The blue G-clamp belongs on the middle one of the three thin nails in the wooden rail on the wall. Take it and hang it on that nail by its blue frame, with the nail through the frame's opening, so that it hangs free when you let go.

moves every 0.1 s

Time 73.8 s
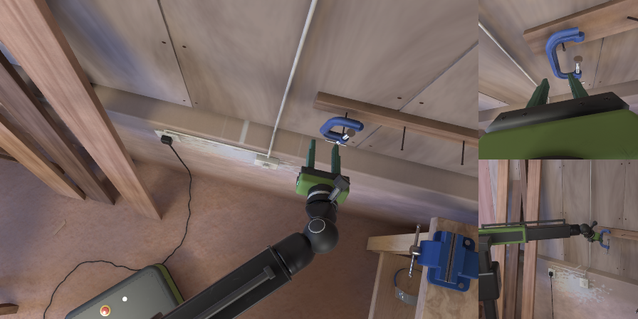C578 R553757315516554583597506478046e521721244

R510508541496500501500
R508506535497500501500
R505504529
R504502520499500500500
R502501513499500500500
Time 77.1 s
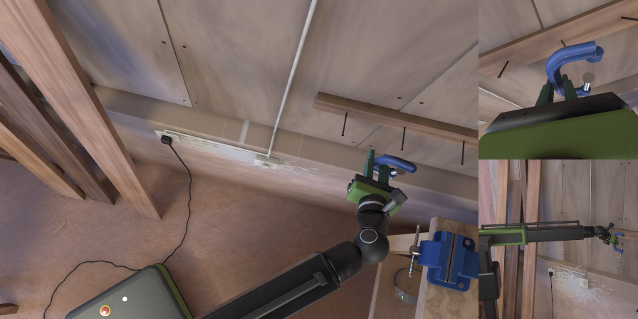C578 R586755307527551582593507465021e544721241

hold
hold
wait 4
R499499500
R499499500499500499500
hold
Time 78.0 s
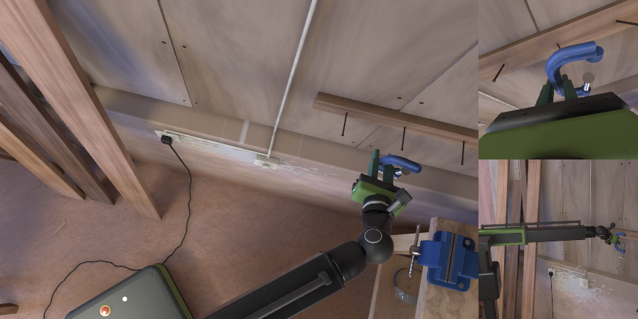C578 R587755307528551582593506465021e547721241

hold
R501499509
R504499518
R506499526
R507499529
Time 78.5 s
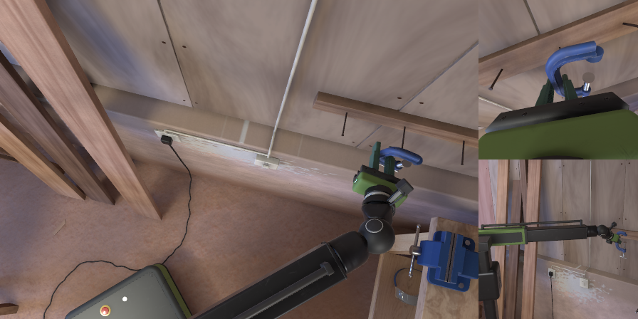C578 R589755313528551581593506465021e548721245

R506498527
R505499524
R504503517498500500500
R503507510496500501500
R501509505496500501500
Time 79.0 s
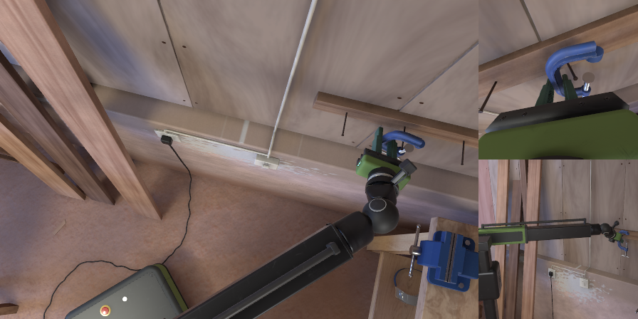C578 R591756321527553580593506465021e551720255

R499509502496500501500
R499507500496500501500
R499506500
hold
hold
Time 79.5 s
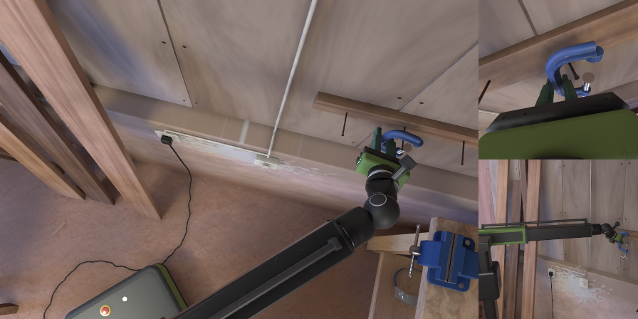C578 R591759322526557578593506464021e552721257

hold
hold
R500500500500500500526
hold
hold
hold
